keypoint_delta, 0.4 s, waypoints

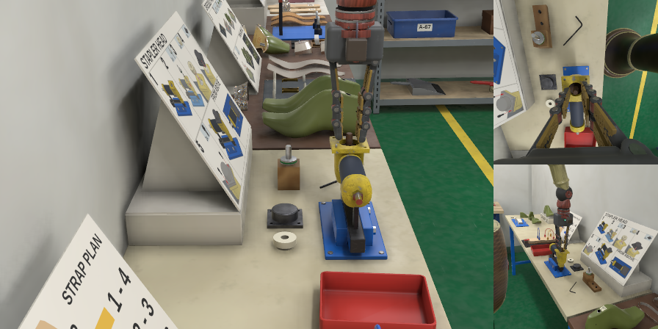R 167 385 1071, -1 100 0, 100 1 -4, 24. Base. Camera 1355, -1 39 92, 100 3 0

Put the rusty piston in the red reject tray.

R501505501500500499500500499 B500500500
